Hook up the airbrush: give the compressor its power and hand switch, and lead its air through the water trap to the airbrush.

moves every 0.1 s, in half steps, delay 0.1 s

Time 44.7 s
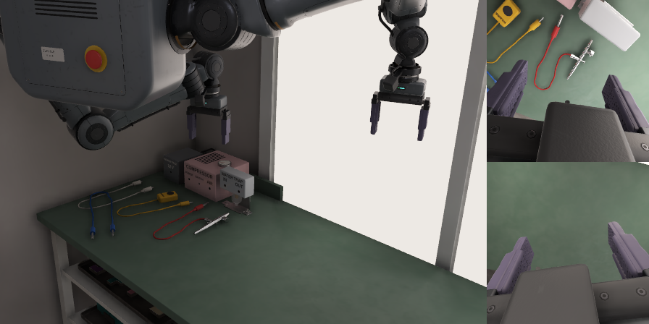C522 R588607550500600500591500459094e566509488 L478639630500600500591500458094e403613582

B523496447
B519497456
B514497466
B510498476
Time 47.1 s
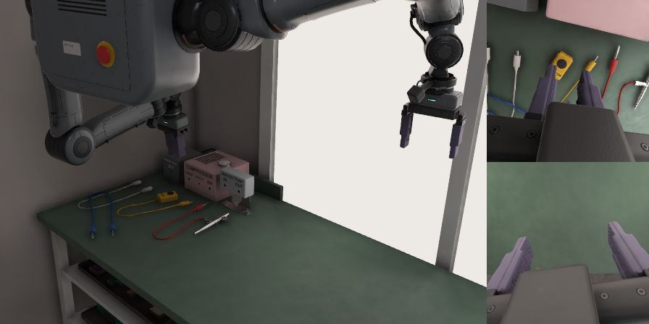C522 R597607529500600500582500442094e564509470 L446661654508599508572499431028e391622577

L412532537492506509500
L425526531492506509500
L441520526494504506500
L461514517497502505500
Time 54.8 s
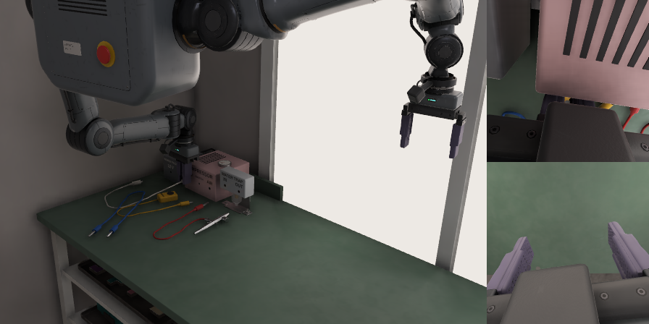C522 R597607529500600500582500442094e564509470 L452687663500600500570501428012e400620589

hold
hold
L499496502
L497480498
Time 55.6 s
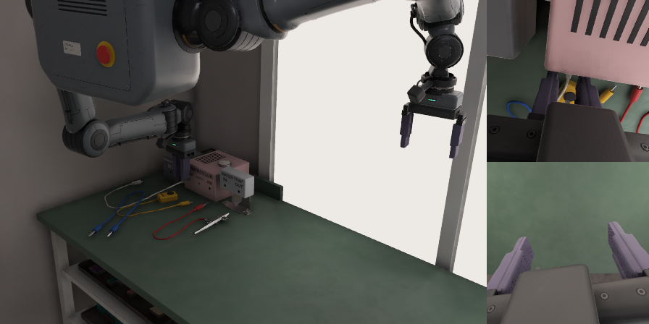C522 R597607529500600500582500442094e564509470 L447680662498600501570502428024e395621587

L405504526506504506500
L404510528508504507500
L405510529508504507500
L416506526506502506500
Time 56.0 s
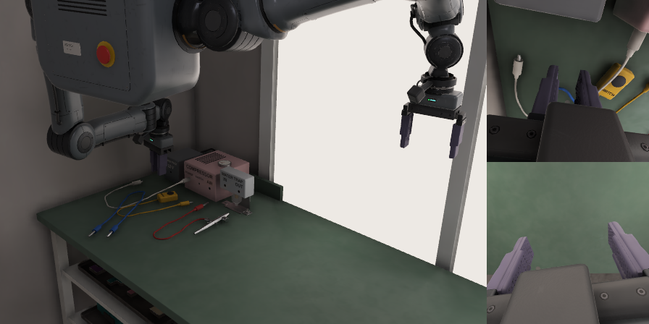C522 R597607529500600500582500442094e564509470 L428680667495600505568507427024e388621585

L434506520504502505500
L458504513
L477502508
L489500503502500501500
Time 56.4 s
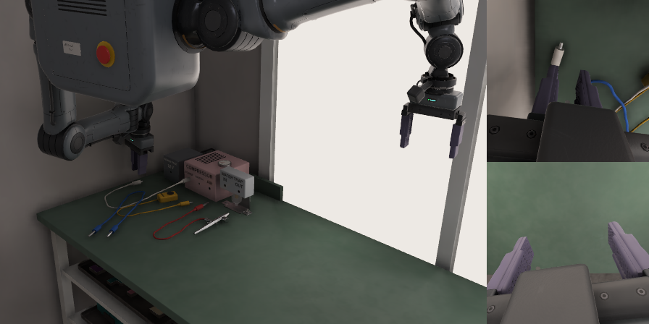C522 R597607529500600500582500442094e564509470 L413681672492599509566512426024e384621583

L495500502
hold
hold
hold
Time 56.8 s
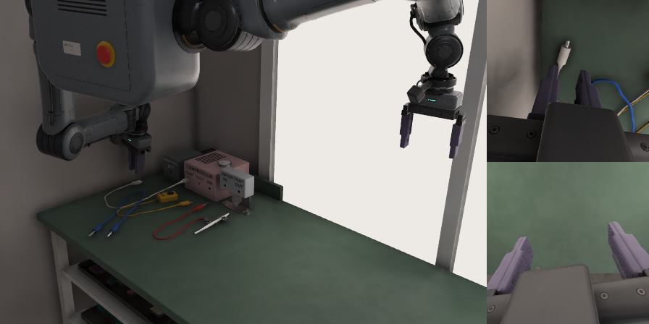C522 R597607529500600500582500442094e564509470 L412682672492599509566512426024e383621583

hold
L496510502500506500497
L494522506500512500500
L492530507498516499500
L492534509500518500500
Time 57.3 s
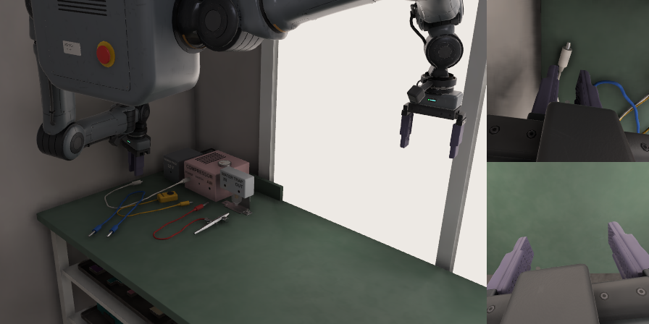C522 R597607529500600500582500442094e564509470 L411685673492599509562512422021e384621584

L492536509500512500500
L494536506
L498528503
L499518502
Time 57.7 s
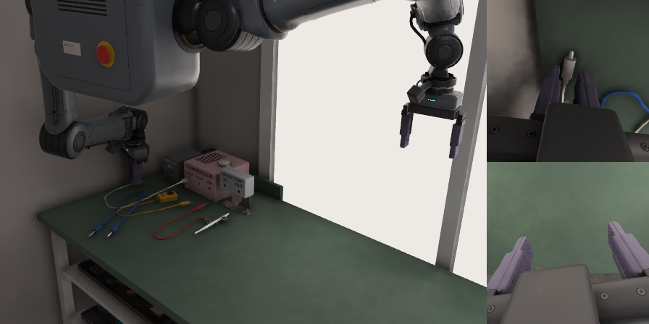C522 R597607529500600500582500442094e564509470 L410692675493599509556512418021e385621585

L499510502
hold
L500502500
hold
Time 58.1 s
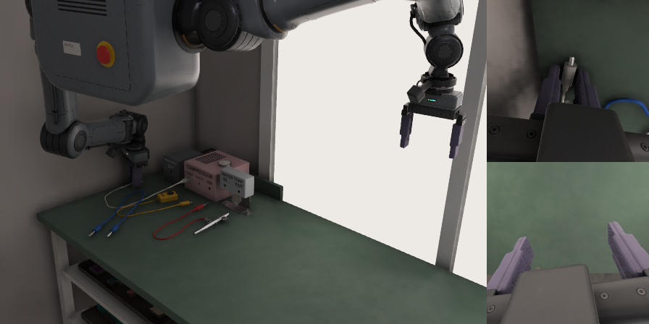C522 R597607529500600500582500442094e564509470 L409695675493599510556512418021e385621586

hold
hold
L500500500500502500479
hold
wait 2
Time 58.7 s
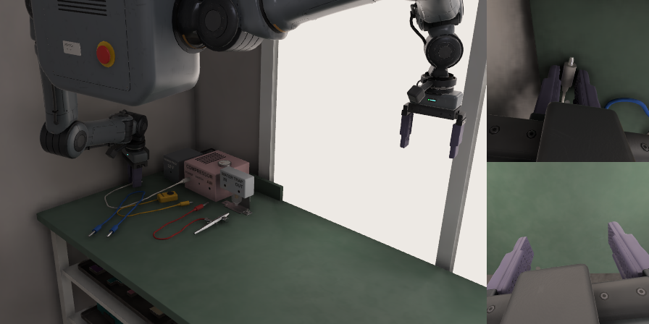C522 R597607529500600500582500442094e564509470 L409695675493599510555512418013e385621586

hold
hold
L501492498
L503476499
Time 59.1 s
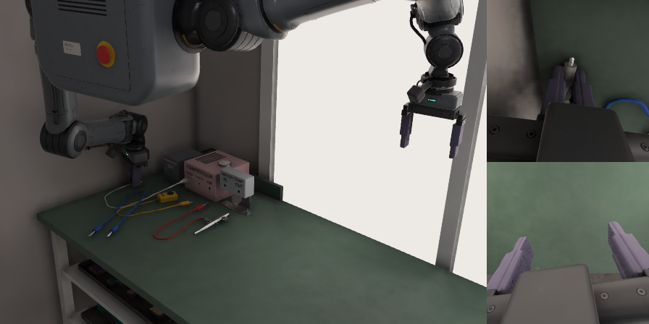C522 R597607529500600500582500442094e564509470 L409694675493599510555512418012e385621586

L516468500499496497500
L542468499494488494500
L567478499491484492500
L581490500491482492500
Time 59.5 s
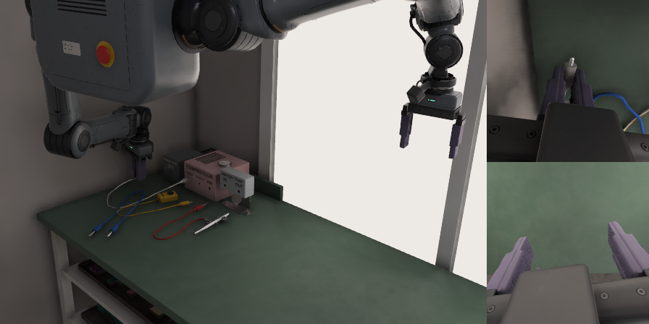C522 R597607529500600500582500442094e564509470 L418688675496600506562507421012e390621587

L573498500490482494500
L558500503491486495500
L539500508498492496500
L521500507
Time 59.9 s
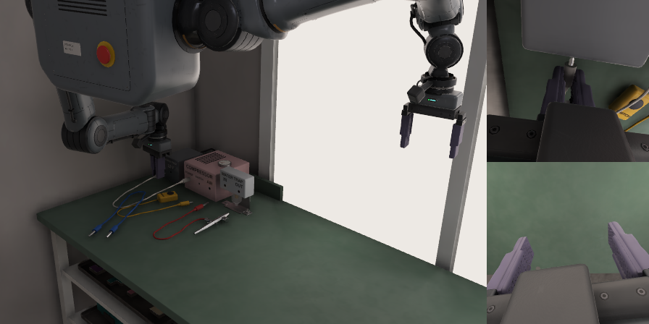C522 R597607529500600500582500442094e564509470 L431688676500600500570500428012e397620592

L509500505
L504500505
hold
hold
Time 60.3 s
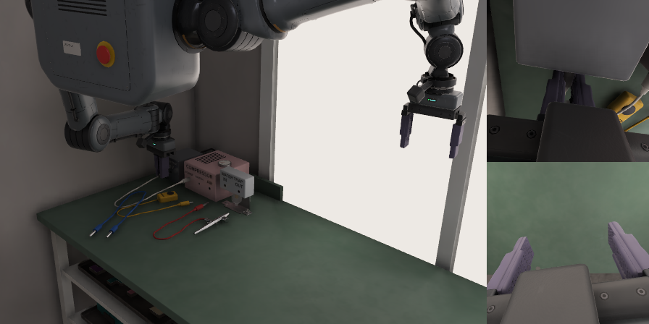C522 R597607529500600500582500442094e564509470 L433688676500600500570500428012e398620593

hold
L502500504498500499500
L503502506
L507500508
L507500508
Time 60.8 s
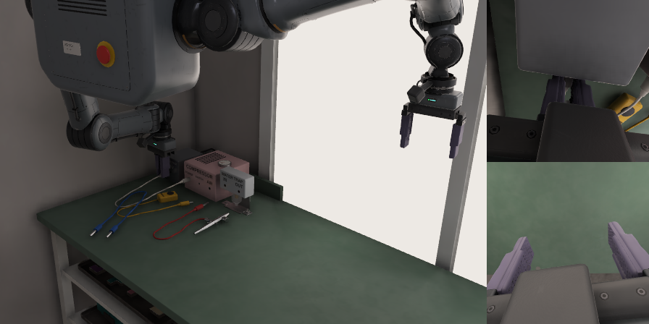C522 R597607529500600500582500442094e564509470 L433688678500600500570499428012e399619595

L508498509
L510496510501500498500
L508496509
hold
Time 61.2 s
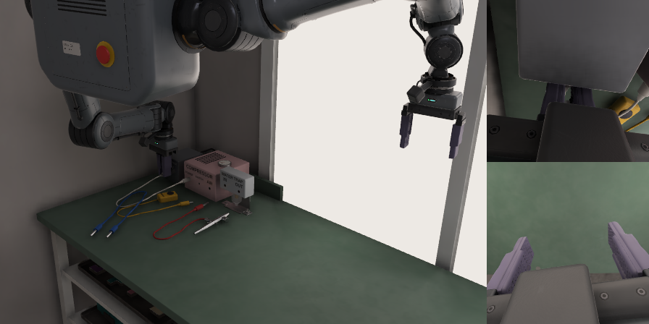C522 R597607529500600500582500442094e564509470 L434688679500600499570499428012e400619596

L506496506503500499500
hold
hold
L510494510504500498500
L516492516505500496500
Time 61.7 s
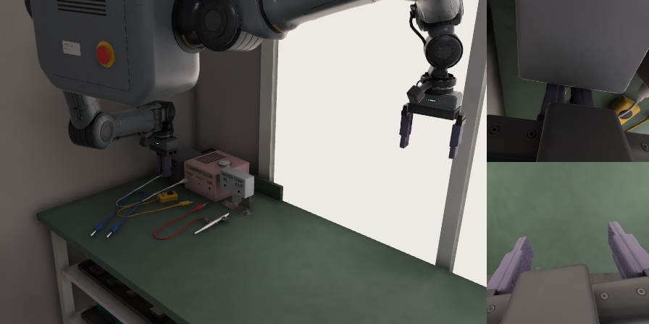C522 R597607529500600500582500442094e564509470 L434688679500600499570500428012e400619596

L522490522506500494500
L526486526
L526484526507502495500
L529482530
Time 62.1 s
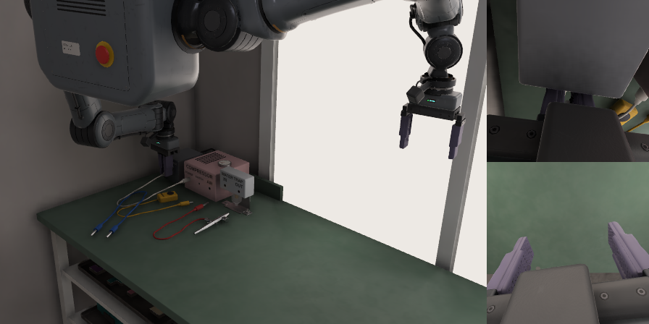C522 R596608529500600500582500442094e564509470 L435688680500600499570499429012e401618598

L531482531
L532482532509502492500
hold
L531484531
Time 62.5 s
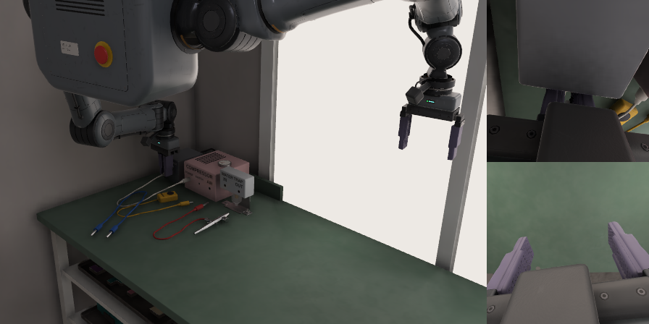C522 R596608528500600499582500442094e564509470 L435688680500600499570499429012e401618599

L521488524507500495500
L513494514504500498500
L506498506503500499500
L500500500500500500500
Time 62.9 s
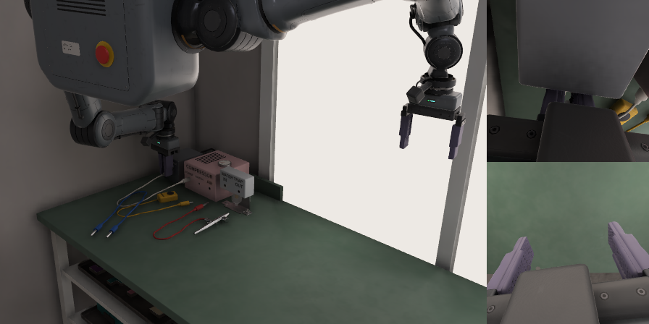C522 R597607529500600500582500442094e564509470 L435688680500600499570500429012e401619598

L498502499
hold
hold
L498502499499500502516
hold
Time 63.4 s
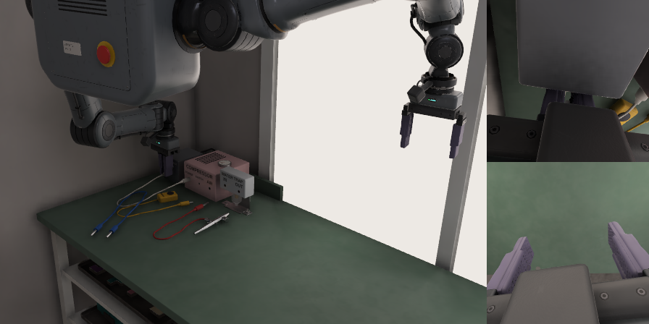C522 R597607529500600500582500442094e564509470 L435688680500600499570499429012e400619598

L498502499500500500500
hold
hold
hold
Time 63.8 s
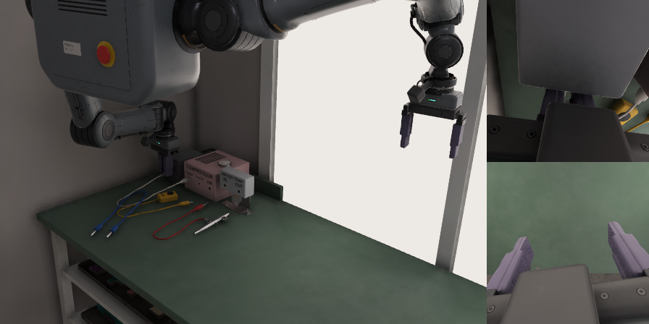C522 R597607529500600500582500442094e564509470 L435688679500600499570499429026e400619597

L500496500
L499482497
L498466492
L504458472500506500500
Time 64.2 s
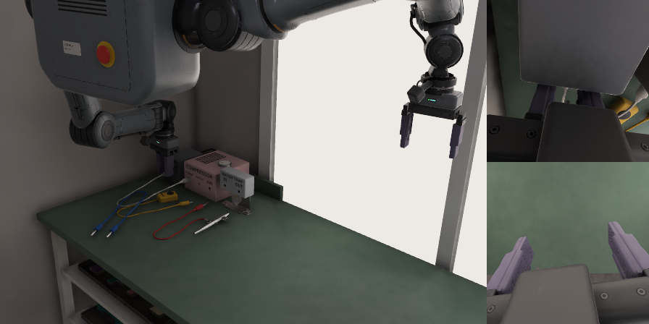C522 R597607529500600500582500442094e564509470 L435686679500600499570500429028e400619597

L513458452500512500500
L526476430500516500500
L537496418500520500500
L540506413500522500500
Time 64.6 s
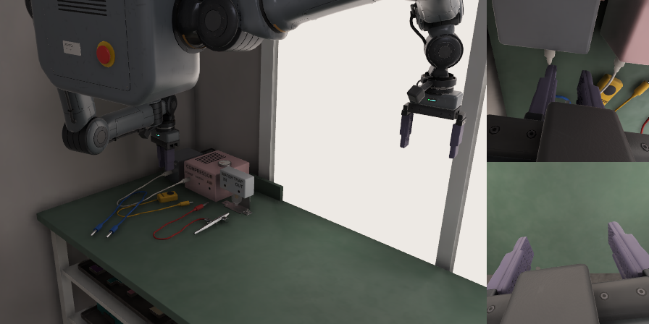C522 R597607529500600500582500442094e564509470 L439678667500600500563500422028e396621586

L542506414498522499500
L541506415498520499500
L539508419500520500500
L530510434500518500500
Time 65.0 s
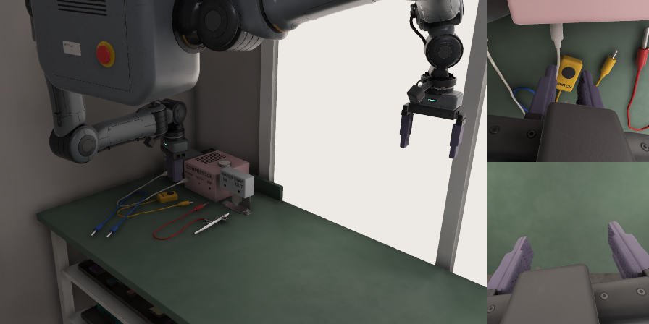C522 R597607529500600500582500442094e564509470 L448680648500600500549500413028e391622577

L523510451498512499500
L515506469498508499500
L510504483500506500500
L504502493
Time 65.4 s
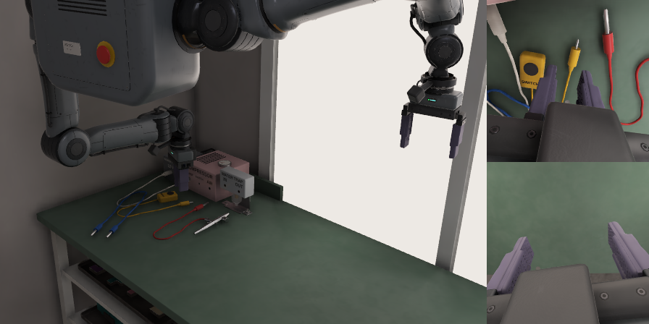C522 R597607529500600500582500442094e564509470 L453681638500600499541499409028e389622574

L502502497
hold
hold
hold
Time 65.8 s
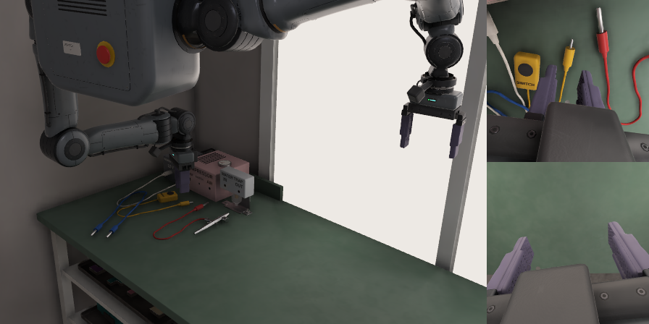C522 R597607529500600500582500442094e564509470 L453682637500600500541500409028e389622574

L498520499
L498540499501500498500
L498548499
L500546500
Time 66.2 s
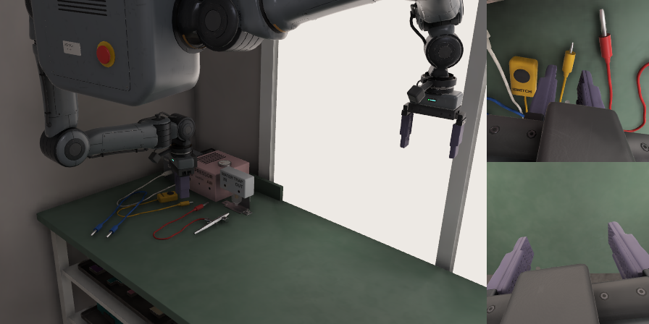C522 R597607529500600500582500442094e564509470 L453687637500600500541500409028e389622574

L502536501
L500524500
L500514500
L500508500
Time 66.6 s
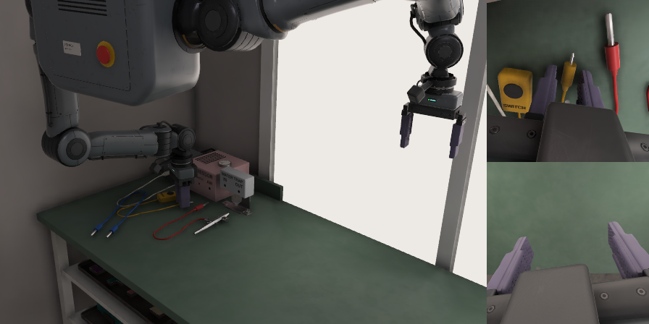C522 R597607529500600500582500442094e564509470 L453695637501600500541500409028e389622575

hold
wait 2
L498500499500500500472
hold
hold
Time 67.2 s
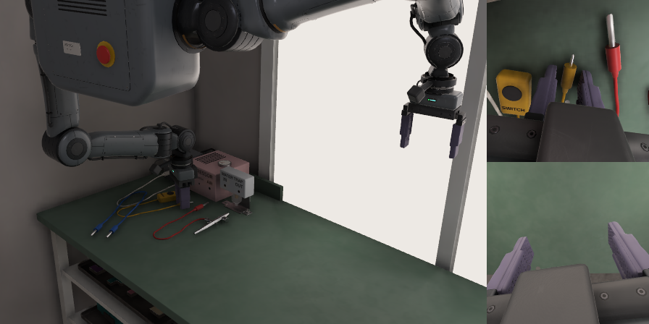C522 R597607529500600500582500442094e564509470 L453695637501600500541500409028e389622575

hold
hold
hold
L501488503
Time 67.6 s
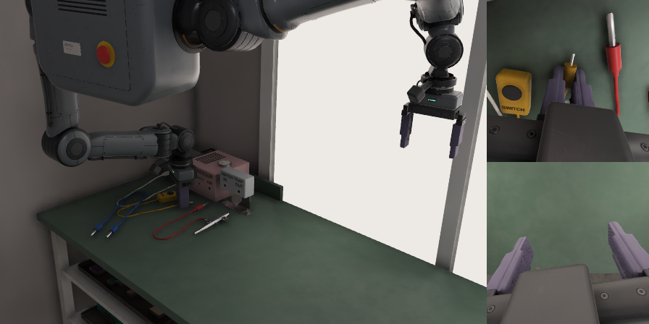C522 R597607529500600500582500442094e564509470 L453695637501600500541500409012e389622575

L502468504
L503460511500492500500
L503470520500480500500
L507480529500470500500
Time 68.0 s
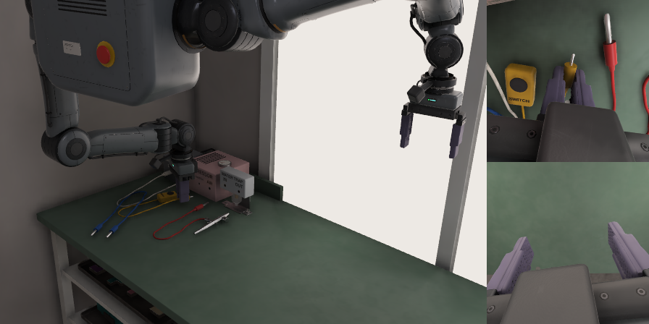C522 R597607529500600500582500442094e564509470 L453689639501600500545500411012e390622575

L509490533500466500500
L509496533500466500500
L507498529500470500500
L509498524502480501500
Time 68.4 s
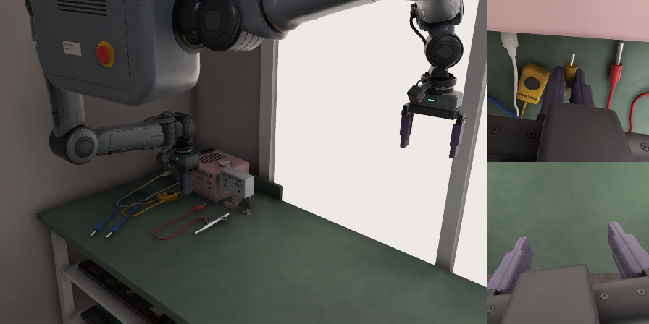C522 R597607529500600500582500442094e564509470 L455687646501600500566500424012e395622580

L511500520
L510500515500498500500
L507500508
hold
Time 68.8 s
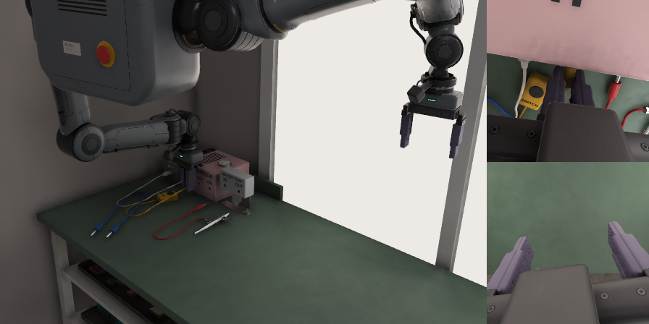C522 R597607529500600500582500442094e564509470 L457687650500600500570500429012e397621583

hold
hold
L503500502
L506502506
L508500507
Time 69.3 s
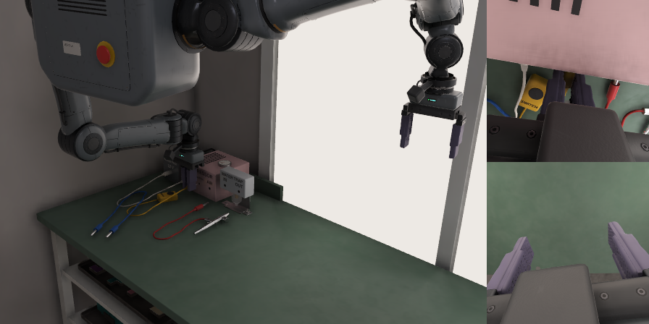C522 R597607529500600500582500442094e564509470 L457687650500600500570500429012e397621583

L507500508
L508498509
L510496510501500498500
L508496507
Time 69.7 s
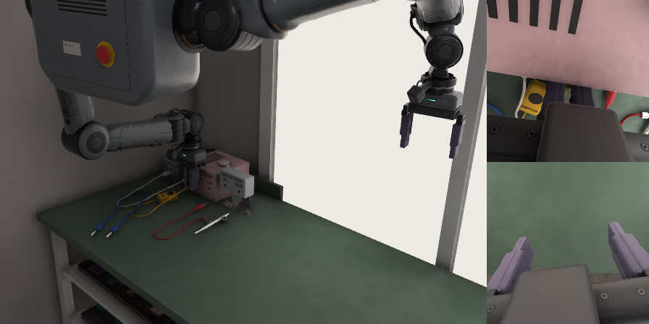C522 R597607529500600500582500442094e564509470 L459687652500600500570500429012e399621585

L506496506
hold
hold
L512494511504502498500
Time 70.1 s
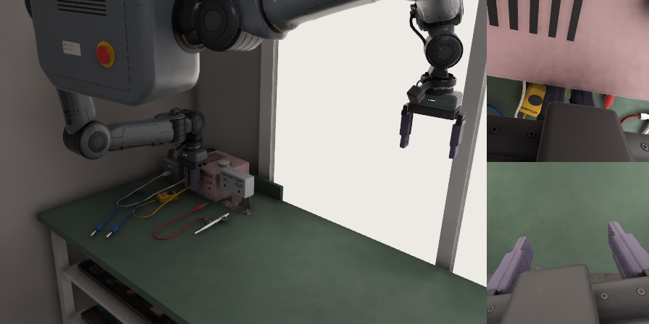C522 R597607529500600500582500442094e564509470 L459687652500600500570500429012e400621585

L520492518505502496500
L524488523506500494500
L526486526
L526484526506500494500
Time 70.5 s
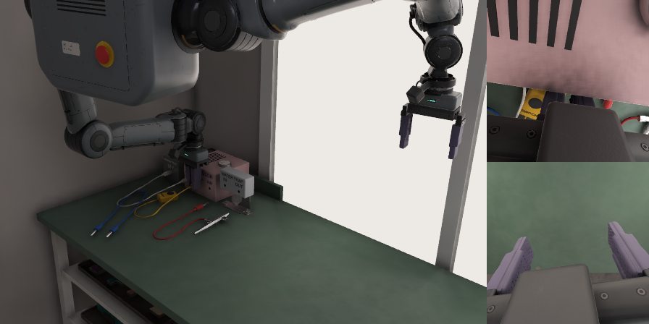C522 R596607529500600500582500442094e564509470 L461687654501600501570500429012e401620587

L529482530509500492500
L531482531
L531482534
hold
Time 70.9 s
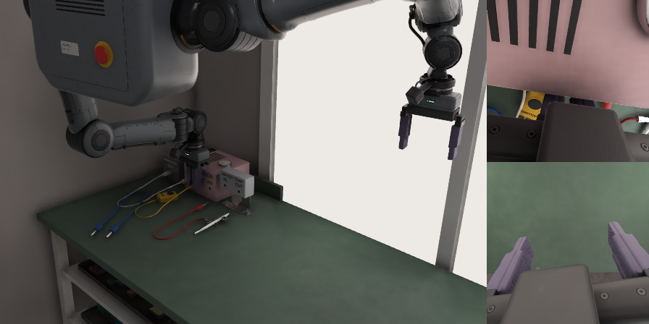C522 R596608528500600499582500442094e564509470 L461687654500600500570500429012e402620588

L530484533
L521488524506500494500
L511494513504500498500
L503498506503500499500
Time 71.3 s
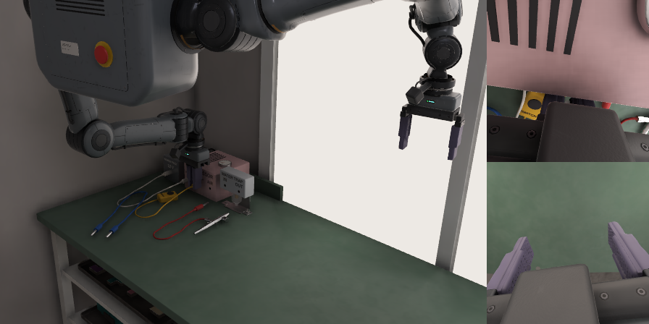C522 R596608528500600500582500442094e564509470 L461687654500600500570500429012e402620587

L497500501500500500500
L498500499
hold
hold
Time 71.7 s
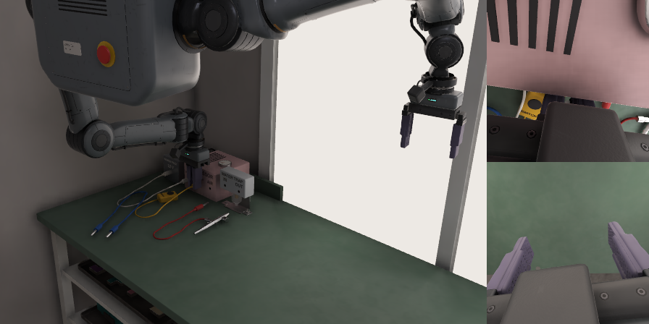C522 R597607529500600500582500442094e564509470 L461687654500600500570500429012e401621587

hold
L498502499500500500516
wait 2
L497500498499500502500
hold
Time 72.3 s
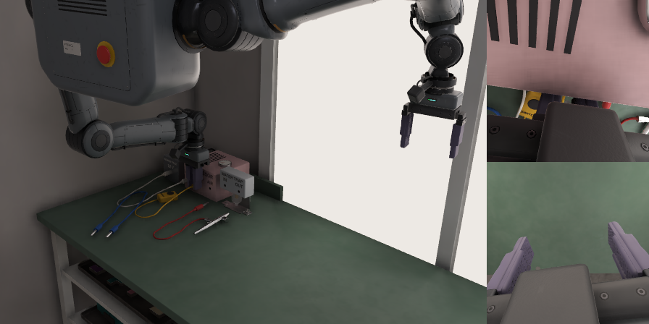C522 R597607529500600500582500442094e564509470 L461687653500600500570500429028e401621586

hold
L500490500
L496470495
L501462478504498498500
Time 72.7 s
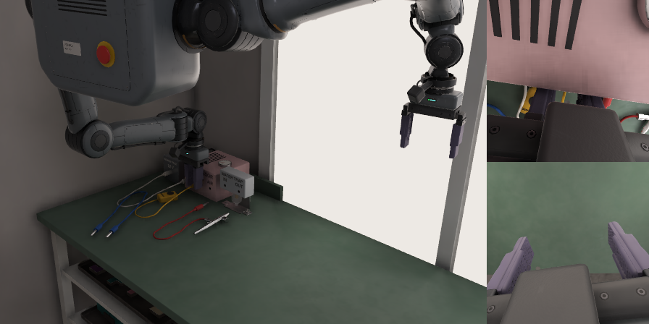C522 R597607529500600500582500442094e564509470 L460684653500600500570500429028e400621586

L514468448509494492500
L525484427511492488500
L530502427511490488500
L524510445509492492500
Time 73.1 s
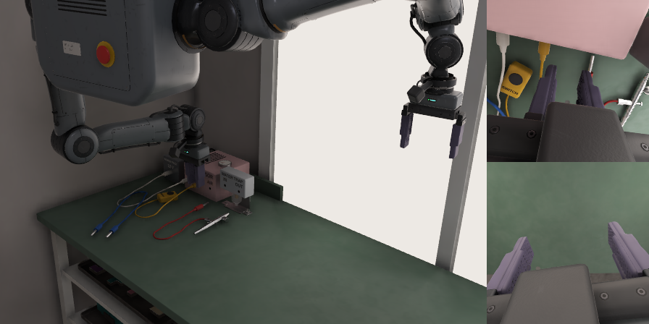C522 R597607529500600500582500442094e564509470 L464680641506600507573500432028e393622580

L515510465506496494500
L510506483505498496500
L505504491
hold
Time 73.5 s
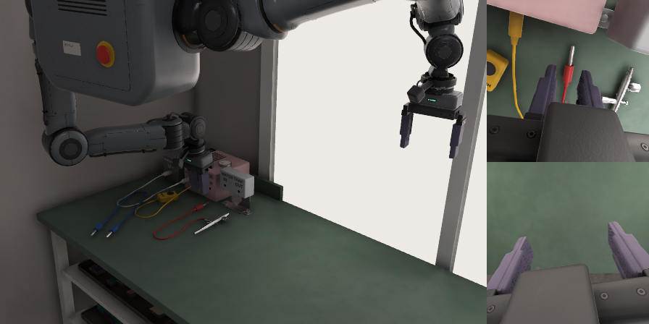C522 R597607529500600500582500442094e564509470 L467682634510599512576500435028e388622577

hold
hold
L497510494494498503500
L494520487489498507500
L493528484487498511500
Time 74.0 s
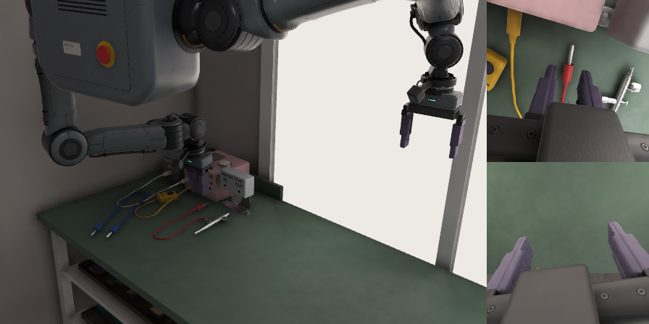C522 R597607529500600500582500442094e564509470 L467683633508599509576500435028e389622576

L489534482483498513500
L494538487488498509500
L497538494495498504500
L497530498
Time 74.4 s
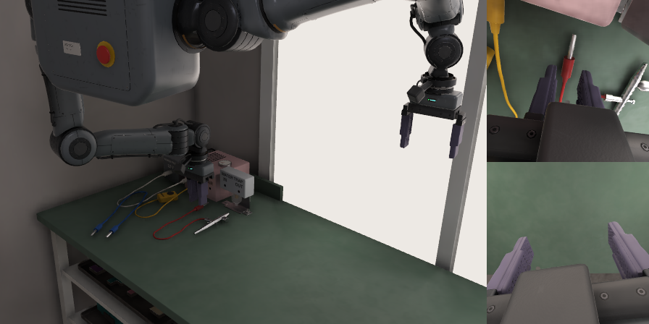C522 R597607529500600500582500442094e564509470 L465690630501600500577499436028e393622576

L498520499
L500510500
L500506500
hold
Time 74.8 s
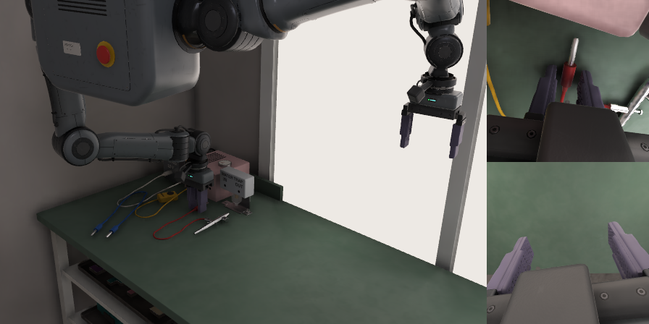C522 R597607529500600500582500442094e564509470 L465695630500600500577500437028e395622576

hold
hold
L500500500500500500472
hold
hold
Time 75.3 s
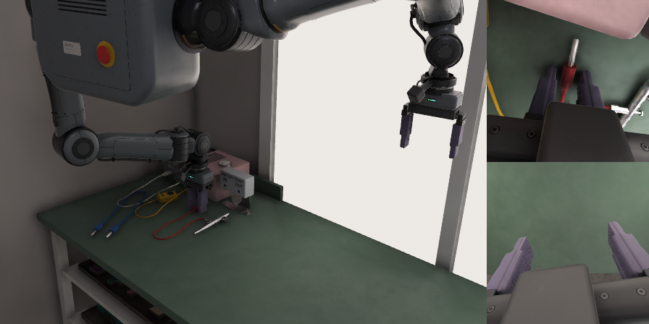C522 R597607529500600500582500442094e564509470 L465695630500600500577500437023e395622576

hold
hold
hold
L500490500
